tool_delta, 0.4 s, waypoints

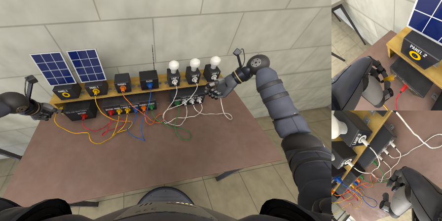R 181 425 440, -95 26 -17, 20 94 28, 7, tips 18 31 106, 18 63 108, 6 44 74, -10 41 66, -21 39 59. L -527 516 382, 38 86 33, 92 -31 -25, 1, tips 19 -35 105, 19 -57 107, 6 -45 63, -10 -43 56, -22 -41 51. Base. Head 0 53. Camera 656, 0 80 61, 100 0 0

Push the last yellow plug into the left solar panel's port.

R500499500500500500501t500500500i500500501m500500500r500500500l501500500 L531499504511511469499t500494497i502508496m500500500r500501500l500500500 B500500500
